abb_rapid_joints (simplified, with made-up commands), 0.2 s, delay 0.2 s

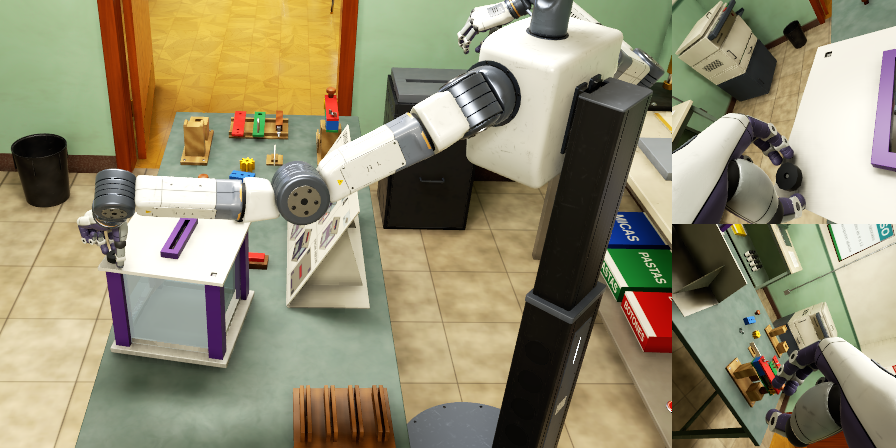R joints -20 64 43 127 91 -71 -43, 429 -380 424, 42 -10 -90, 52 84 15, 22, tips 15 28 124, 24 65 125, 6 66 125, -10 41 66, -21 39 59. L joints 44 49 26 36 45 -82 -67, 524 701 242, 0 -1 -100, -97 25 0, 40, tips 15 -19 124, 24 -74 125, 6 -74 125, -10 -41 61, -22 -40 56. Torso joints 862. Base. Camera -586 1364 1134, 54 -64 -54, -75 -66 5
T_ROB_R: MoveAbsJ [-19.7,64.1,42.8,127.3,91.3,-70.6,-42.7], v10, fine, tool0;
T_ROB_R: g_MoveTo 22.1;
T_ROB_R: Set_thumb [14.9,28.3,124.4];
T_ROB_R: Set_index [23.9,65.2,125.2];
T_ROB_R: Set_middle [6.0,65.6,124.9];
T_ROB_R: Set_ring [-10.0,40.7,65.8];
T_ROB_R: Set_little [-21.5,39.3,59.2];
T_ROB_L: MoveAbsJ [43.8,49.1,26.5,35.6,44.7,-81.9,-66.9], v10, fine, tool0;
T_ROB_L: g_MoveTo 39.9;
T_ROB_L: Set_thumb [14.9,-19.2,124.2];
T_ROB_L: Set_index [23.9,-73.6,125.4];
T_ROB_L: Set_middle [5.8,-74.5,125.2];
T_ROB_L: Set_ring [-10.1,-40.7,60.9];
T_ROB_L: Set_little [-21.7,-39.8,55.8];
Set_torso [862.3];
Set_base [0.0,0.0,0.0];

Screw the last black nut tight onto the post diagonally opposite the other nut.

T_ROB_R: MoveAbsJ [-19.8,64.0,42.9,127.3,91.3,-70.6,-42.7], v10, fine, tool0;
T_ROB_R: g_MoveTo 22.3;
T_ROB_R: Set_thumb [14.6,27.5,124.6];
T_ROB_R: Set_index [23.9,65.1,125.2];
T_ROB_R: Set_middle [5.9,66.3,124.9];
T_ROB_R: Set_ring [-10.0,40.6,65.3];
T_ROB_R: Set_little [-21.2,39.3,59.2];
T_ROB_L: MoveAbsJ [37.2,46.8,29.7,45.5,42.5,-79.8,-54.8], v200, fine, tool0;
T_ROB_L: g_MoveTo 39.3;
T_ROB_L: Set_thumb [14.6,-19.3,124.2];
T_ROB_L: Set_middle [5.8,-74.2,125.2];
T_ROB_L: Set_ring [-10.0,-40.4,65.8];
T_ROB_L: Set_little [-21.0,-39.3,59.1];
